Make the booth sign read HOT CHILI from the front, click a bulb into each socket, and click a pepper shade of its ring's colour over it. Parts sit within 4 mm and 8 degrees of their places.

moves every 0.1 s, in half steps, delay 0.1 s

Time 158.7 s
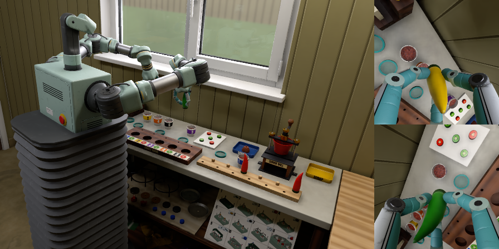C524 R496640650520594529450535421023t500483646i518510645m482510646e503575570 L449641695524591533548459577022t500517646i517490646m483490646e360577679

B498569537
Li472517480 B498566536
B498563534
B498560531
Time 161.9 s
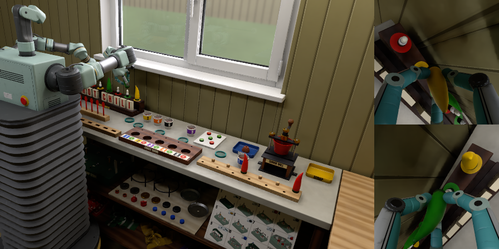C524 R409649735526588540453548426023t500483646i517510646m482510646e422586648 L355650768530582548544443570022t500518646i517490646m483491646e277589705

L499498496493500504500
R499496494499500502500
R499496496 L499496496
hold
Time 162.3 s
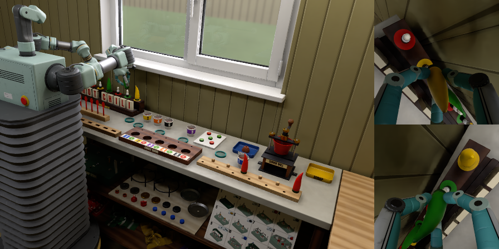C524 R408650735524590537452544424023t500483646i517510646m482510646e422586648 L355651768528586544546448572022t500518646i517490646m483491646e278588705

R501498498500500500500
hold
hold
hold
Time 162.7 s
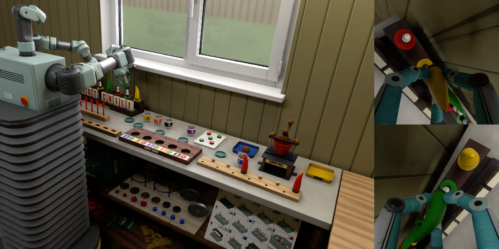C524 R408650735523590537452543424023t500483646i517510646m482510646e422586648 L355651768528586543546448572022t500518646i517490646m483491646e279588705

R501496496 L501496496
R502496493 L503496495
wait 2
L501496496
hold
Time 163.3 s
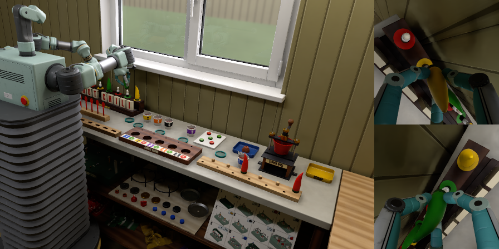C524 R409650735523590537452543424023t500483646i517510646m482510646e422586648 L355651768528586544546448572022t500518646i517490646m483491646e279588705

hold
R506502499495500503500t499522488i474485482m529483479 L503504495497500503500t500470481i464522469m536522468
R508510498491500506500t499523487i472484481m531482478 L505512495495500503500t500468479i462523466m538523465
R508520500489500507500i472484480m531482477 L507522494i462523465
R506528499491500506500i471484480 L505528495497500503500m538523465
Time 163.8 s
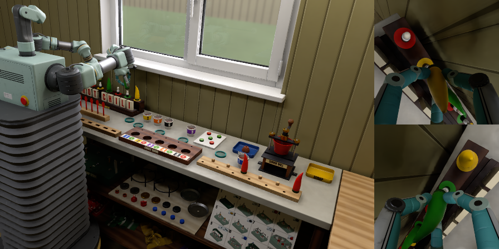C524 R409651735522591534451540423022t500483646i518510645m483511646e421587649 L355652768527587542546450573022t500517646i517491645m483491645e280589705

R503532497 L501532498497500503500
R501536496497500503500 L500536498495500503500
R501538498495500503500 L502536501489500507500
R504538499489500507500 L505536505483500513500
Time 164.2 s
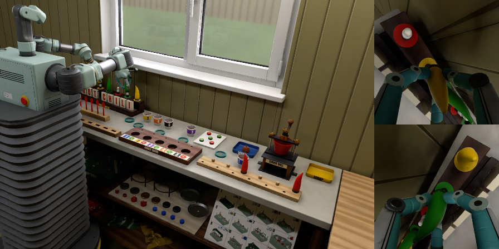C524 R410657735520593530450536421022t500483646i518510645m483511646e420591650 L355658768525589539547454575021t500517646i517491645m483491645e283592706

R505536503484500510500 L508532506475500517500
R508530506479500514500 L506530509470500520500
R505528505481500513500 L507526504471500518500
R504528501t499525485i469483478m531480476 L506528500479500514500
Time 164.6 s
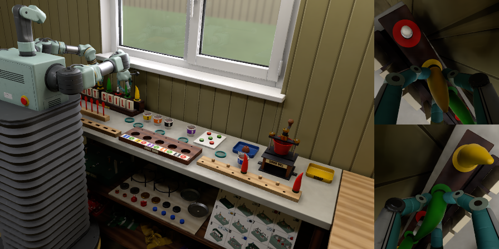C524 R411663736514597521448525418022t500483646i518510645m483511646e411597654 L356664770516595526551470581021t500518646i517491645m483491645e297596704

R501530496t499523487i471484480m530481478 L503526497
R500530494t499523487 L501530496
R500536494t499525485i469483478m531480476 L499538494i462521467
R500544494t499528482i466482474m535479471 L499548496
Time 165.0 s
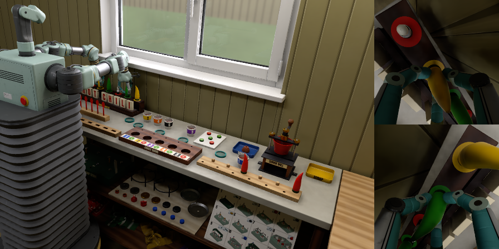C524 R411665736512597519448523418022t500483646i517509645m482509645e407600655 L357665770514597522552474582021t500519646i517492644m484492645e305599703

R501548496t500532478i464480470m538479468 L499550496t500465476m538520467
Rt500535476i463480469m539479467 L500550498
Rm539480468 Li462518470m538519469
hold
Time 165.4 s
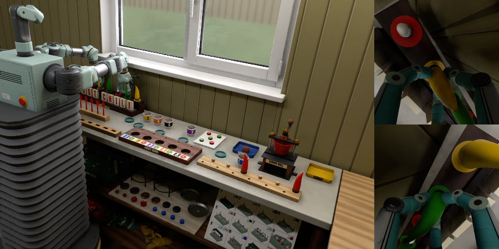C524 R410666736512597520448524418021t500481646i517507643m482507644e406601656 L357666770514596523551473582022t500520646i517494643m484494643e307601702

hold
hold
R501520498498500500500t500520490i479489488m522489487 L499520496499500502500t500480490i478510488m521511488
R501500496500500500500t500501500i499500500m501500500 L499500496500500500500t500501500i499500500m501500500
R501496498t500499500i501501501m499501501 L501494496t500501500i501499501m499499501
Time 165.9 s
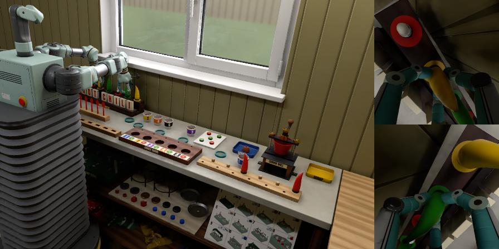C524 R410666736512597520448524418022t500480647i517507643m482507644e407601655 L357666769514596523551473582023t500522647i518495643m483494643e305600703

R501492498501500498500t500498499i502501500m499501500 L500492498502500500500t500501499i501498500m499498500
R502478491510500491500t500497499i502501500m498501500 L499482496513500493500t500502500i502498500m498498500
R502458483523500486500t500490500i506504501m494504501 L496470493523500486500t500508500i506495501m493495501
R511438462525496485500t500485500i514510501m486509501 L496460491534500479500t500514501i514490502m486490502
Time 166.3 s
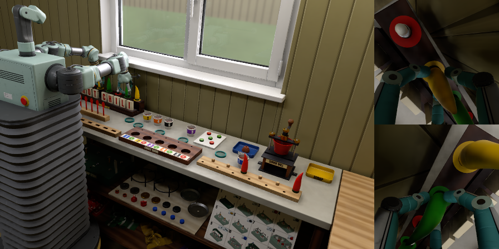C524 R411665737514597522449526418030t500477646i521510644m478510645e414597653 L357666770515596524551471581030t500524646i521491644m480491644e298597704

R521424437518488489500t500487500i512509502m485511501 L495454487539500474500t500512500i512490502m485489502e402470512
R536420413507482496500i507506502m492506501 L498444484537500474500i507494501m492493501e417470507
R546420396496478501500m499502500 L499436482530500478500m498498501
R553422385491476504500 L503432470519502485500i500499500
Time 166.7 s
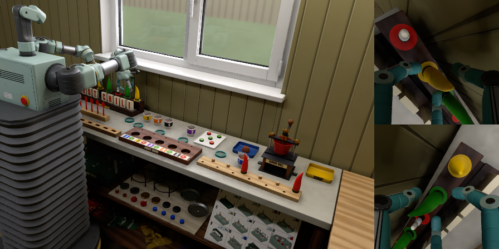C524 R413656730518593532454537419059t500463646i532518646m465519646e427589645 L356660770525588541547452574059t500537647i532482646m467481646e285592706

R555422383487476507500 L503436454
R556428380485474508500 L504442433501500498500
R556440380485474508500 L507448416497496503500
R545476402487480505500 L514458400489488507500
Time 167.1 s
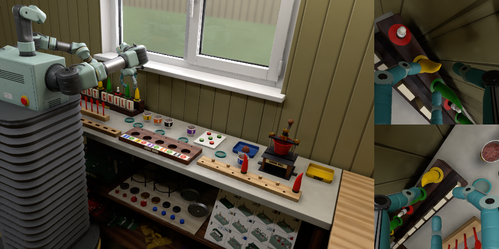C524 R423643710511595528466531411059t500463646i532519647m467519646e446577627 L357649763530583548544444570059t500538647i532482646m468481647e276584705

R530518432490486502500m500500501 L523472387482482509500
R513538464 L531484379474476513500
R507534486 L534496374469472514500
R501516496 L536510373465470517500
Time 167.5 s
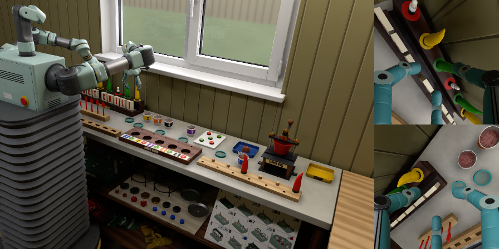C524 R428643700507597525472526407059t500463646i532519647m467519647e451578621 L360645748524587543540450577059t500538647i532482646m468481647e279579704

L534522376465470517500
L526542400472476513500
L516558434
L506556467491492504500
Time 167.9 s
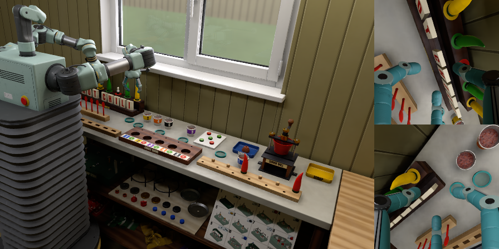C524 R428646699507597524472525407059t500463646i532519647m467519647e452579621 L366649728509595529529470591059t500538647i532482646m468481647e292577703

L501538487
hold
hold
hold
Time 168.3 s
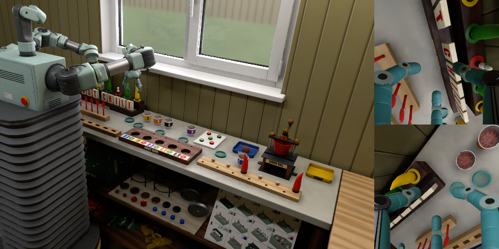C524 R428646700507597524472525407059t500463646i532519647m467519647e452579621 L367655725507596526527473592059t500538647i532482646m468481647e294580703

hold
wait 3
R496498501 L496498501
hold
L496498501
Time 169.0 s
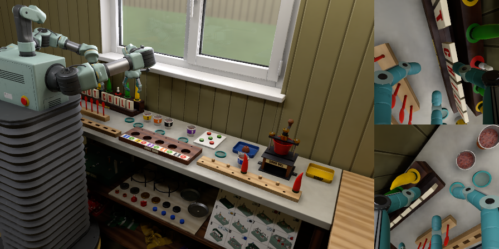C524 R428646700507597524472525407059t500463646i532519647m467519647e451579621 L366656725507596526527473592059t500538647i532482646m468481647e294580703

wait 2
R498498499 L498498499
hold
B500499500
B500496499
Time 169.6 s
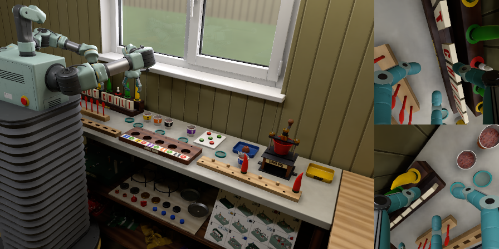C524 R428646700507597524472525407059t500463646i532519647m467519647e451579621 L366656726508596526527473592059t500538647i532482646m468481647e294580703

B499491497
B498485495
B497478493
B496472491
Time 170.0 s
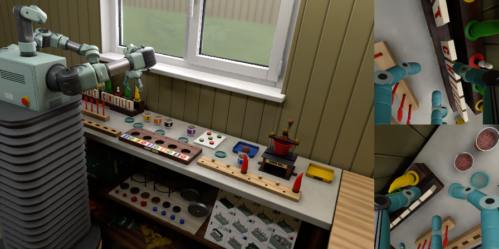C524 R432646697508597524472525407059t500463646i532519647m467519647e457579617 L370656724508596526528473592059t500538647i532482646m468481647e300580701

B495467489
B494462487
B494457486
B493452484
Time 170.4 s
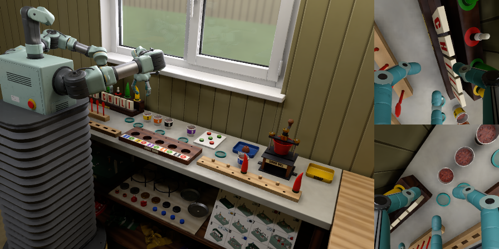C524 R448646685508597524468525408059t500463646i532519647m467519647e470579603 L387656714509596526531473591059t500538647i532482646m468481647e317580693

B493447483
B492443481
B491439480
B490436479
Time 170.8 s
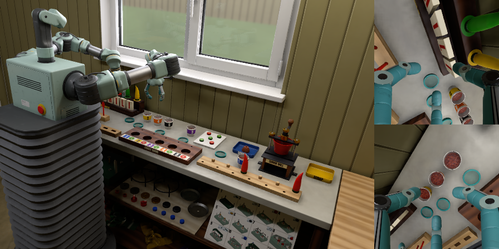C524 R471646667510597523464525410059t500463646i532519647m467519647e490579583 L412656698510596525536473589059t500538647i532482646m468481647e342580680

B490433478
B490431477
B489429476
B489428476
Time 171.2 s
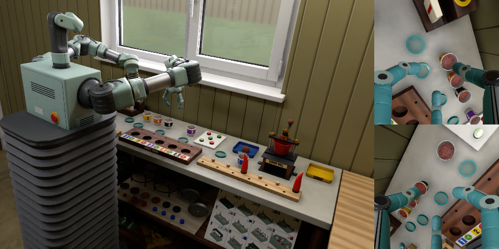C524 R500646642511597523458525413059t500463646i532519647m467519647e513579556 L443656677512596525541473587059t500538647i532482646m468481647e371580663

B489427476
B489426476
B489426476
B489427476
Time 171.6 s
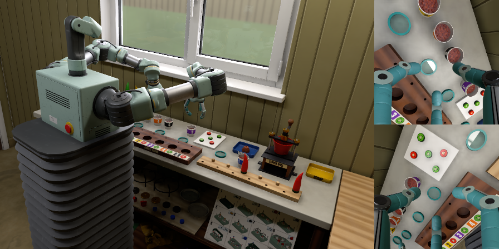C524 R525646616512597522453525415059t500463646i532519647m467519647e531579534 L470656654513596524547473584059t500538647i532482646m468481647e394580648

B489428476
B489429476
B490431477
B490434478
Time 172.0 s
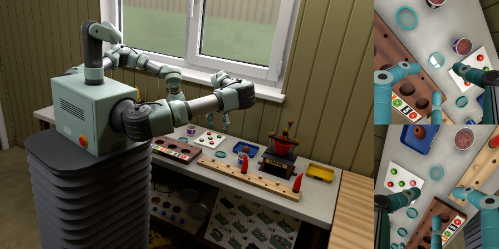C524 R555646582514597521447525419059t500463646i532519647m467519647e556579496 L503656624515596523553473580059t500538647i532482646m468481647e430580621

B491437480
R494498501500500500500 B491441481
R494496501 B492445482
B493449483
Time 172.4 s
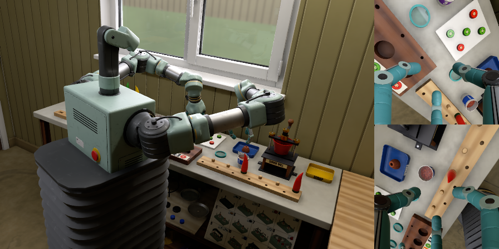C524 R575646554515597520442525422059t500463646i532519647m467519647e572579469 L526656599516596522557473577059t500538647i532482646m468481647e452580601

B494453484
B494458486
B495464488
B496469490
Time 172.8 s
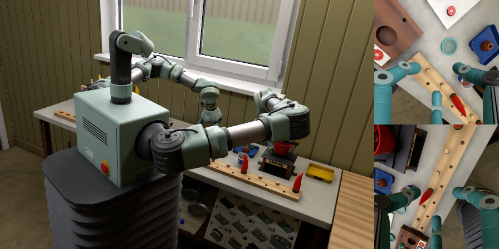C524 R590646533516597520439525425059t500463646i532519647m467519647e582579449 L543656580517596522561473575059t500538647i532482646m468481647e468580586

B496475492
B497481494
B498487496
B499493497
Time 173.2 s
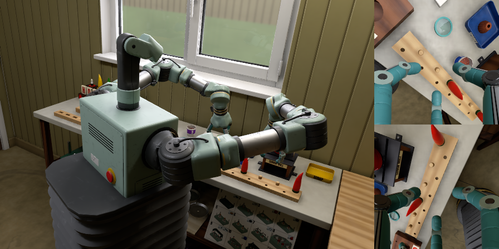C524 R597646522516597519437525426059t500463646i532519647m467519647e586579440 L550656570517596521562473573059t500538647i532482646m468481647e475580579

R496498501
hold
hold
hold
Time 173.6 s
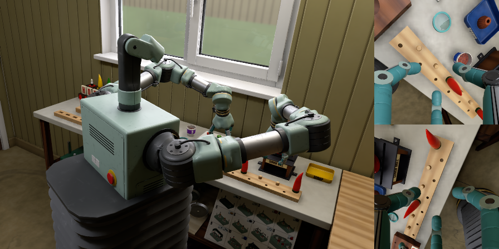C524 R597646521516597519437525426059t500463646i532519647m467519647e586579439 L551656569518596521563473573059t500538647i532482646m468481647e476580578

hold
R525506500500496500500 L512478489500498500500
R555516505500492500500 L528464480500494500500
R589530510500486500500 L561470466500488500500
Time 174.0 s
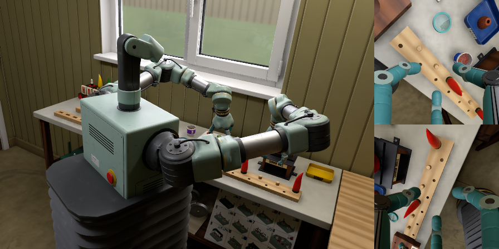C524 R599646521516597519438525426059t500463646i532519647m467519647e587580439 L552655568517596521562473573059t500538647i532482646m468481647e477579577

R612538511502482500500 L589492451500484500500
R627544511501480498500 L610516437502480500500
R629546511501480498500 L613530434501478498500
R607550508501484498500 L595538443501482498500
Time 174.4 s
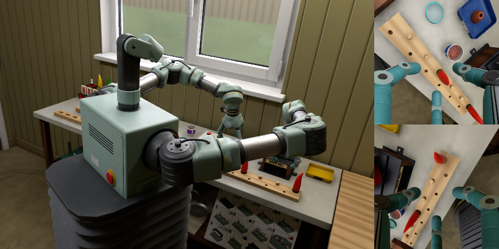C524 R616652523514597521445525421059t500463646i532519647m467519647e586587444 L566654562515596523556473578059t500538647i532482646m468481647e492582565

R578550505501488498500 L568542458501486498500
R542536504 L537534476
hold
hold
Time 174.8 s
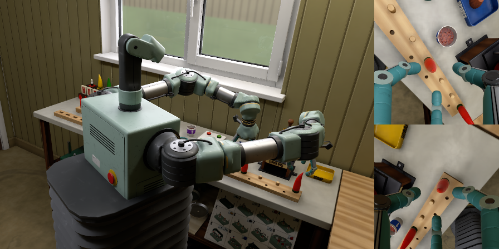C524 R629660524513597522450525417059t500463646i532519647m467519647e585594450 L577660555514596524550472582059t500538647i532482646m468481647e501587556

hold
hold
hold
R498514499t500504501i495497500m505497500 L498514500t500495500i496502501m505503500
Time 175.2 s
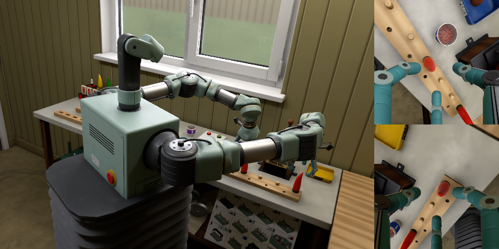C524 R629661524513597522450526417059t500463646i532519647m467519647e585594450 L577661555514596524549472582059t500538647i532482646m468481647e501588556

R496534499 L496534501498500500500
R496558499t500505500m505497500 L496560501t500495500i496502500m505503500
R496576499t500506500i495497500m505497500 L496576499t500495500i495503500m505503500
R496582499t500506500i495497500m505497500 L496584499t500495500i495503500m505503500
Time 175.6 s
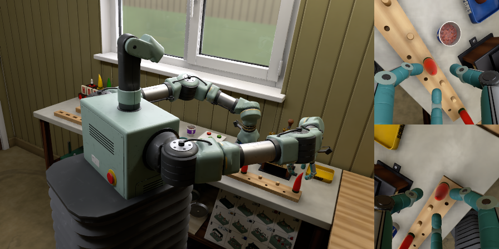C524 R629668524513597522450526417047t500468647i527516647m473516647e585598451 L577668555514596524550473582047t500531647i528484647m473485647e502593556

R496580499t500505500m505497500 L496582499t500495500m505503500
R496566499t500506500i495497500m505497500 L496566499t500495500i495503500m505503500
R496548499t500506500i495497500m505497500 L496548499t500495500i495503500m505503500
R495526497t500506500i495497500m505497500 L496526499t500495500i495503500m505503500
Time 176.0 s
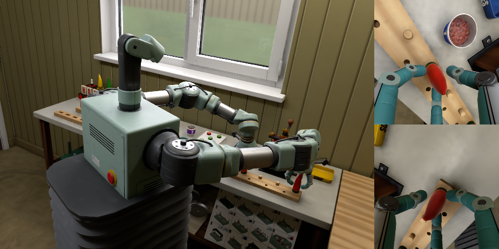C524 R629680524513597522450526417033t500476647i521512647m479512647e584606453 L578680555514596524550473582034t500525647i522487647m479488647e503601555

R493512498t500506500i495497500m505497500 L494514500t500495500i495503500m505503500
R496502499t500506500i495497500m505497500 Lt500495500i495503500m505503500
Rt500505498i494497497m507496497 Lt500499499i498501499m502501499
R496502499t500514493i482490490m518490490 L496502501t500490495i487507493m513507493
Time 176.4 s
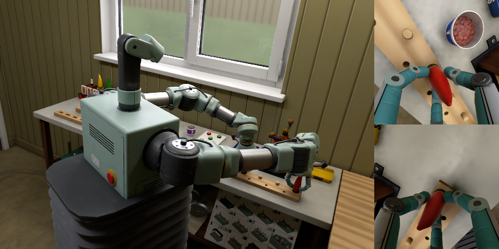C524 R629681524513597522450526417026t500480648i518511647m481511648e584607453 L577681555514596524549472582027t500522647i519489647m482490648e503602555

R496498499t500522487i473484481m528484480 L498498500t500481491i477513486m523513485
R496470499t500524486i471484480m530483479 L498470500t500475487i470517480m530516479
R493438498m530484479 L496436501i471517480
R484400500501502498500t500522488 L486398512501502498500t500480489i474516483m525513483
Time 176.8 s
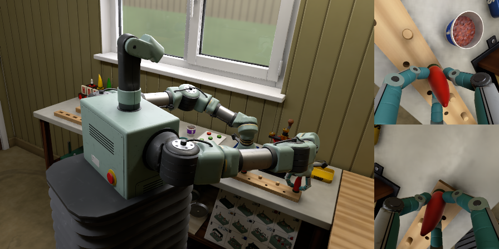C524 R629680524513597522450526417023t500482646i518509646m483510646e584607453 L577680555514596524550473582023t500520646i518489646m484492646e503602554

R465380501503506497500t500521488i470485480 L471378526503506495500t500485493i479514488m520510489
R430384508505512495500i470486480m529482479 L447386551506514492500
R398400513507518494500 L426404574510520489500i479514487
R375420519508524492500 L412422592514524488500m520511488
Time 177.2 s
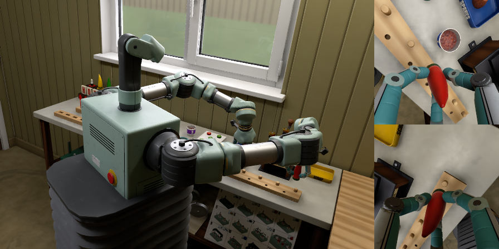C524 R622662525517596524447529420023t500482645i518509646m483510646e587593446 L572662561519595526553468579023t500520646i518489647m485491646e494587564

R369430519510526491500 L407432598514524488500
R380442516510524491500 L413442590514524488500
R400452511509520494500 L428454574510520491500
R434468507505514497500 L452468547507514494500
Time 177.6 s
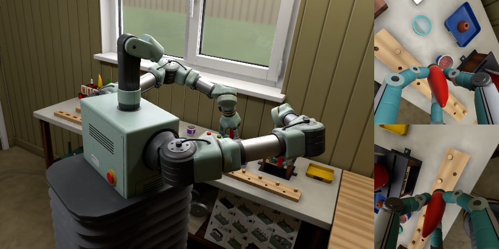C524 R603652528525593526439536430023t500482645i518509646m483510646e587585443 L559652576528591529560459569023t500520646i518489647m485491646e476580577

Rt500521489i469487480
L489492507
hold
R498498499
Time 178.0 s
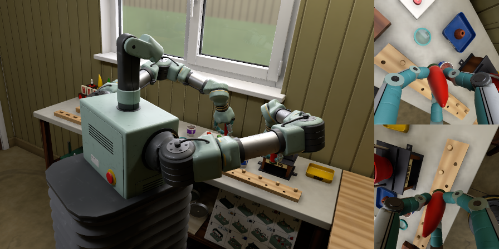C524 R599650529526593526437537432023t500482645i517510646m482510646e586583443 L556650579530591530562458566023t500520646i518489647m485491646e472579580

hold
hold
hold
hold
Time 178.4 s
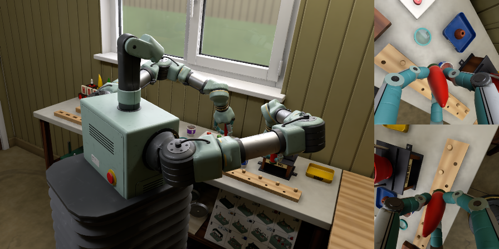C524 R599650529526593526437537432023t500482645i517510646m482510646e586583443 L556650579530591530562458566023t500520646i518489647m485491646e472578580

R498496499
hold
R496496499
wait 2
Rt500520489m530484479
hold
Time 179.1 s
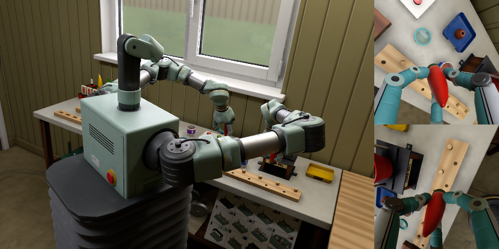C524 R599650529526593526437537432023t500482645i517510646m482510646e586583444 L556650579530591530562458566023t500520646i518489647m485491646e472578580

Li478515486m520510488 B500501500
B500505501
B500510502
B501516503
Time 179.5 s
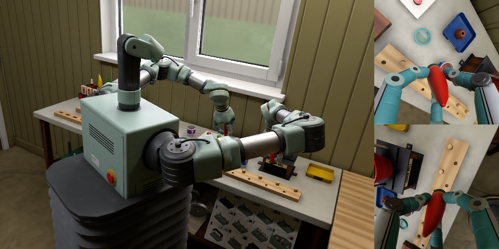C524 R598650529526593526437537432023t500482645i517510646m483510646e586583444 L556650579530591530562458566023t500520646i519490647m485491646e472578580

B501521505
B501526506
Ri469487479 B500531507
L496496499 B501536507
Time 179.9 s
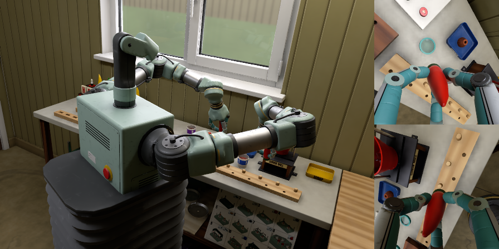C524 R591650539525593527438537431023t500482645i517510646m483510646e579583455 L548650588529591530561458567023t500520646i519490647m485491646e462579589

B501541509
B501546510
B501550511
B502554511
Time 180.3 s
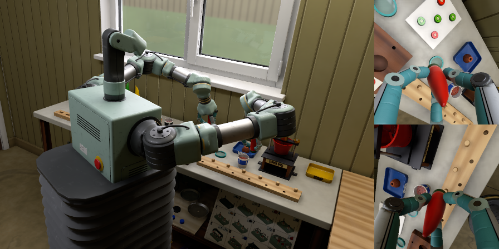C524 R578650555525593527439537430023t500482645i517511646m483510646e567583472 L533650603529591531559458569023t500520646i519490647m485491646e447578603

B502558512
B501562513
Lt501485493i477514486m519510489 B501565514
B501568515
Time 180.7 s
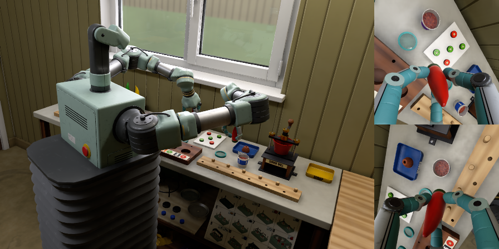C524 R559650578524593528442537427023t500482645i517511646m483510646e550583495 L512650625527591532557458571023t500520646i519490647m485491646e425578622

B502570515
B501572516
B501574516
B501576516
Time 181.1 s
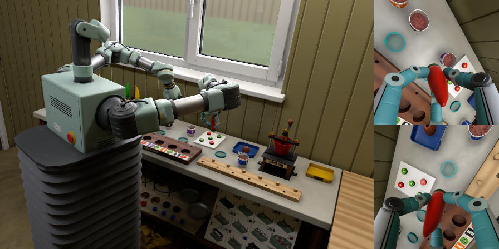C524 R535650605522593529445537425023t500482645i517511646m483510646e529583522 L486650649526591533554458573023t500520646i519490647m485491646e399578643

B502576516
B502577517
Rm531484478 B502577517
B501577517
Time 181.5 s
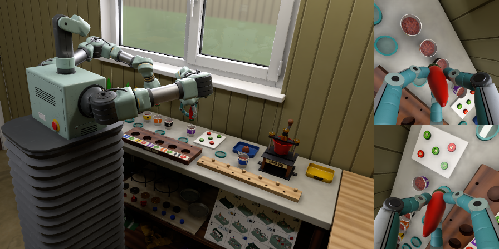C524 R511650629521593530448537423023t500482645i517511646m483510646e512583543 L460650671525591534550458575023t500520646i519490647m485491646e378578659

B501577516
B501576516
B502575516
B502572516
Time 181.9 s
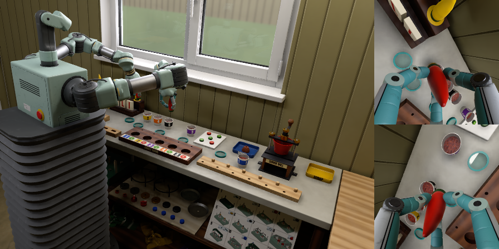C524 R479650658520593531452537420023t500482645i517511646m483511646e481583575 L426650698523591535546458578023t500520646i519490647m485491646e340578684

B502571515
B501568514
B501566514
B501562514
